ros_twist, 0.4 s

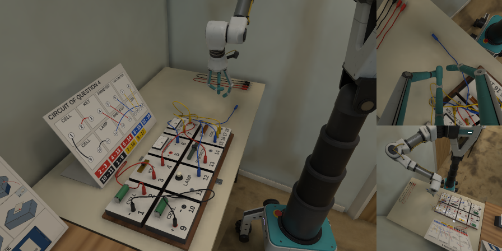R 425 -257 137, -9 -24 -97, 3 97 -24, 20, tips 0 -1 197, 23 13 199, 18 -10 178. Base. Camera 444 753 711, 9 -79 -60, -99 -12 0

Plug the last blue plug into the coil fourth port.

twist: {linear: {x: -0.050, y: -0.046, z: -0.078}, angular: {x: -0.43, y: 0.46, z: 0.28}}
gripper: {position: 0.020}
thumb: {thumb_x: 0.000, thumb_y: 0.000, thumb_z: 0.000}
index: {index_x: 0.000, index_y: 0.000, index_z: 0.000}
middle: {middle_x: 0.000, middle_y: 0.000, middle_z: 0.000}
cmd_vel: {linear: {x: 0.000, y: 0.000}, angular: {z: 0.000}}
